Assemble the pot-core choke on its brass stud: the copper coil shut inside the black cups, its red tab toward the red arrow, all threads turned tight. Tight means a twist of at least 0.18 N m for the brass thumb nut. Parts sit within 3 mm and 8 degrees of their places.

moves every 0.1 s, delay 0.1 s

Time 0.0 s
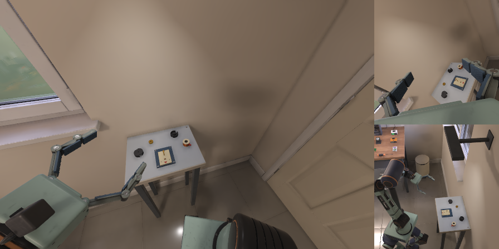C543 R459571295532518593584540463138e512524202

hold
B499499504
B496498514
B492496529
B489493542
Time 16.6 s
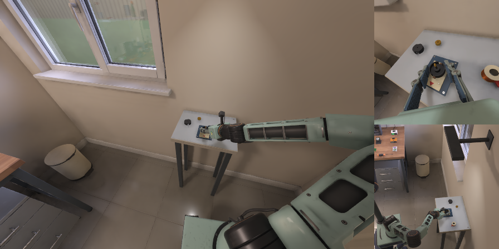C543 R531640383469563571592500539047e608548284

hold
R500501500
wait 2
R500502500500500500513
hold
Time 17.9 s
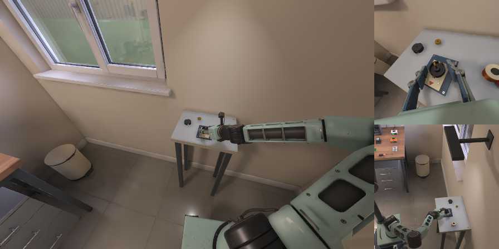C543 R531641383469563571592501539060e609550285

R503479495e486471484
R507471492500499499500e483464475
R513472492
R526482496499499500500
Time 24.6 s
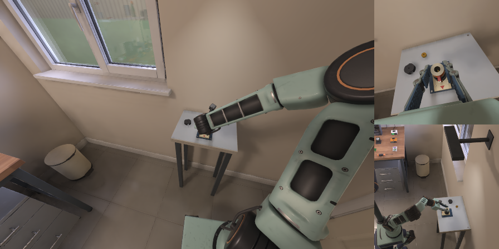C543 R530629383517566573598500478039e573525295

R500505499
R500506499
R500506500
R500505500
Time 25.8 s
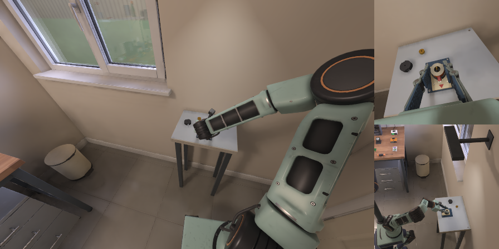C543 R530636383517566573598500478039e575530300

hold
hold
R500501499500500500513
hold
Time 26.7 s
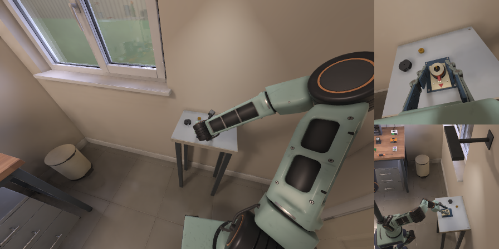C543 R530637383517566573598500478052e576531302

R496481495500496500500e495481478
R486480501501491500500
R475487513501486500500
R468497524501484500500
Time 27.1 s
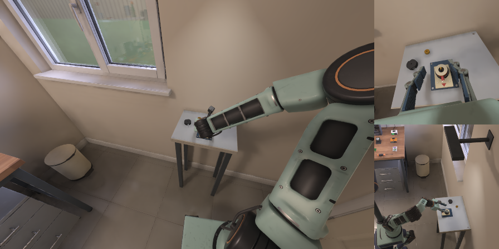C543 R526630384509565575599500488070e575526296

R466504530501484500500
R464508532501483500500e502520525
R466507530502484500500e500519523
R472506523502487500500e500517518
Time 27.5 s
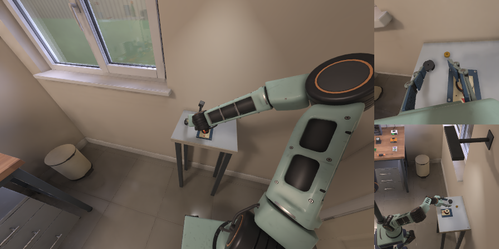C543 R511632396491565576599500511070e576532303

R481505517501491501500e501513513
R491502509501495501500
hold
hold
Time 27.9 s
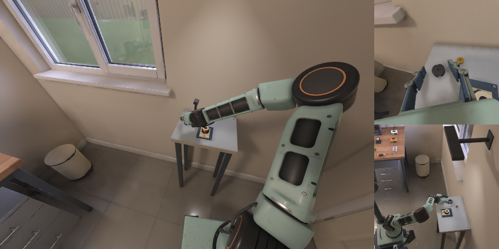C543 R504633402482563576597500523070e575537309

hold
R498509503500500500494
R497517507500499500500
R498520508
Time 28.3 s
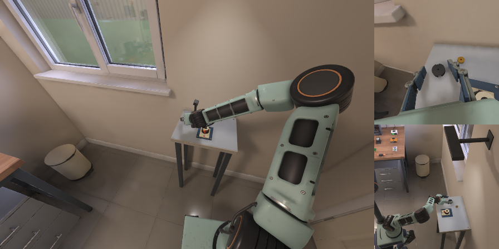C543 R503636403482563576597500523065e576539310

R499517506
R499515505
R499513504
R500508502
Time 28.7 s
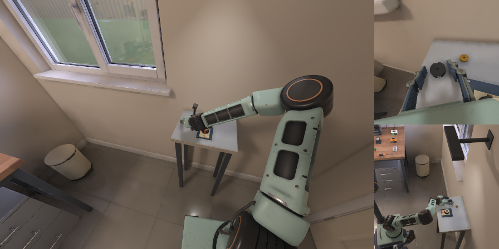C543 R503643405482563575597500524064e577547316

hold
hold
R500500500500500500476
hold
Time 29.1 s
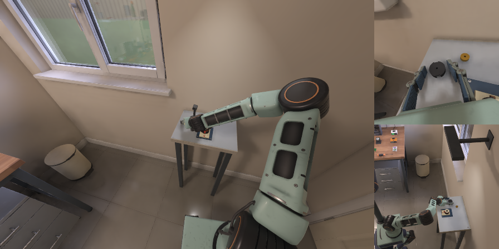C543 R503644406482563576597500524064e578549317

hold
hold
hold
hold
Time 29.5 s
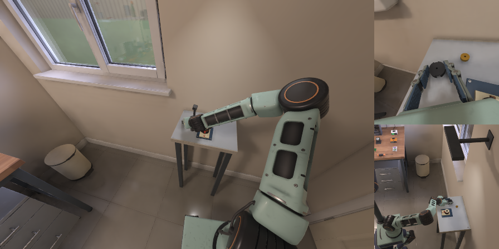C543 R503644406482563576597500524046e578549317

R500500500500500500492
hold
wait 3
R500488500500502500500e499493496
R501476500500505500500e498488492
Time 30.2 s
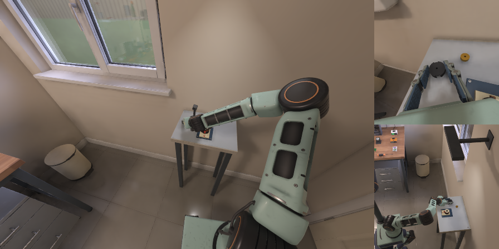C543 R503644406482563575597500524046e578549317

R502465498500510500500e491479489
R506461495500514500500
R515468486500515500500
R526480478500514500500
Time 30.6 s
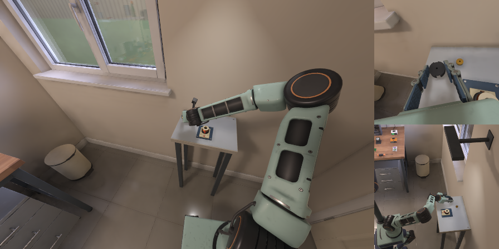C543 R504631405492563577599500510046e574541312

R534492473500512500500
R535499471500510500500e506484477
R535502470500509500500e506485477
R533502471500509499500e506487478
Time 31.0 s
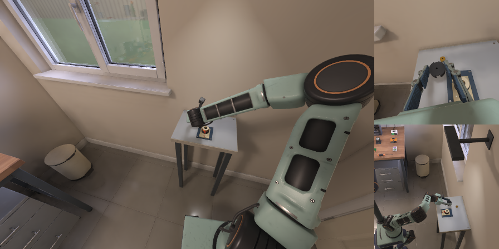C543 R517626394506563577600501492046e576532302

R528502476499508499500e505490482
R519501483499505500500e503493487
R511501491500503500500e501495493
hold
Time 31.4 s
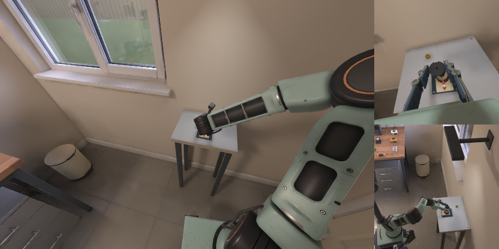C543 R529627384514563576598500482046e578527294

hold
hold
hold
R500502500
